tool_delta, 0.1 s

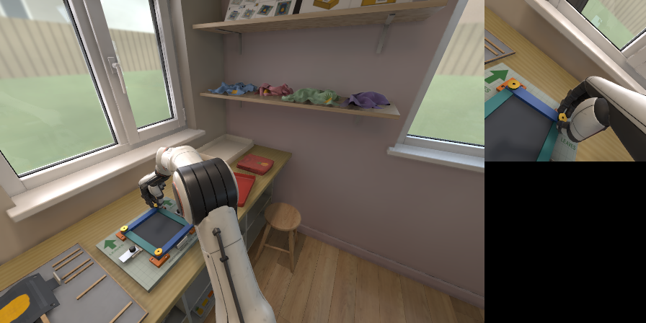R -393 587 653, 1 100 0, -88 1 48, 16, tips 21 47 176, 34 84 178, 9 85 177, -15 61 79, -31 59 72. Base. Camera 1452, 0 49 87, 100 0 0

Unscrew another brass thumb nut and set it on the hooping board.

R500501500499501470485t502517495i498491497m500493497r500500500l501500500 B500500500
